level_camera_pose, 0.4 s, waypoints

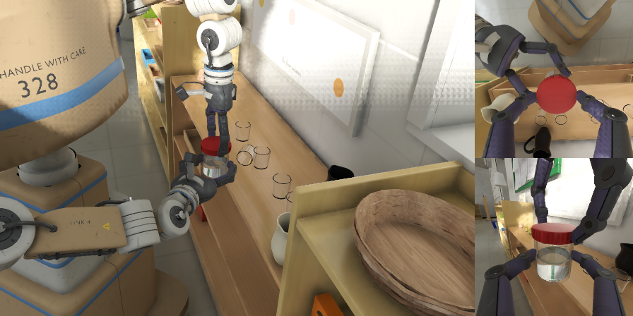R -27 516 803, 34 5 94, 94 0 -34, 51, tips 0 -34 145, 0 33 147. L -23 467 802, 0 100 0, -31 0 95, 58, tips 0 43 146, 0 -32 146. Camera 655, 2 53 85, 100 -4 0
R493629451534505594594500466051t500500500i500500500 L494617450500600500469500595058t500500500i500500500

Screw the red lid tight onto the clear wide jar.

R493629451533505594594500466035t500524493i500462487 L495619450500600500447500585043t500472494i500539485
